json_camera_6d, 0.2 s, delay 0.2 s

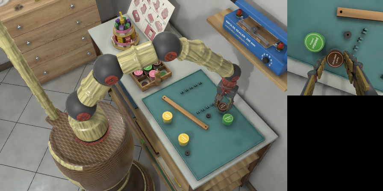R 425 53 1519, 9 57 82, -81 -43 39, 52. Base. Camera 2199, -8 -57 -82
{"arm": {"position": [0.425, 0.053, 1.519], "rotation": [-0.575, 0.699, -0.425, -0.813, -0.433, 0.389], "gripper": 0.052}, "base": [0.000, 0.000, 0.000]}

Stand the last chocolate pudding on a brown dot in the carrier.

{"arm": {"position": [0.401, 0.036, 1.490], "rotation": [-0.490, 0.739, -0.462, -0.867, -0.360, 0.344], "gripper": 0.048}, "base": [0.000, 0.000, 0.000]}
